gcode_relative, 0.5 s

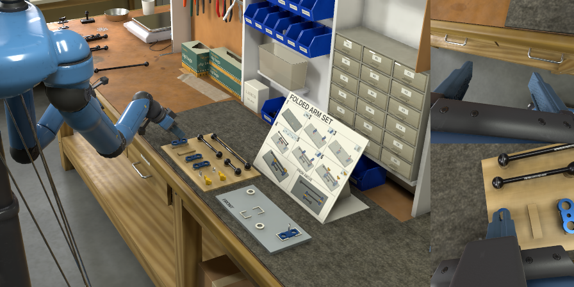R 623 154 61, 65 -5 -76, -8 -100 0, 4. L 419 403 101, 51 29 -81, 0 -94 -33, 94. Base. Camera -434 -1686 1192, 48 73 -48, 83 -55 0

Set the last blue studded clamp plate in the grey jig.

T1 G91 G1 X-4.0 Y-54.8 Z17.9 A0.0 B0.0 C0.0 S0.4
